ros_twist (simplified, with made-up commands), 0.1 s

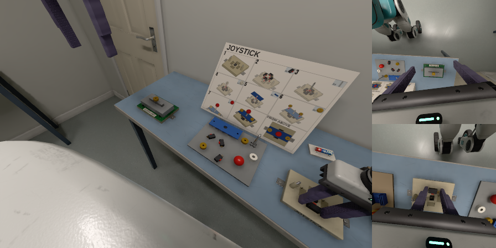R 357 -249 30, 0 0 -100, 21 98 -1, 40. L 355 415 330, 0 0 -100, 0 100 0, 128. Base. Camera 140 35 444, 59 30 -75, 45 -89 0

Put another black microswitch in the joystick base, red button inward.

right_twist: {linear: {x: 0.000, y: 0.000, z: 0.060}, angular: {x: 0.00, y: 0.00, z: 0.00}}
right_gripper: {position: 0.040}
left_twist: {linear: {x: 0.000, y: 0.000, z: 0.000}, angular: {x: 0.00, y: 0.00, z: 0.00}}
left_gripper: {position: 0.128}
cmd_vel: {linear: {x: 0.000, y: 0.000}, angular: {z: 0.00}}
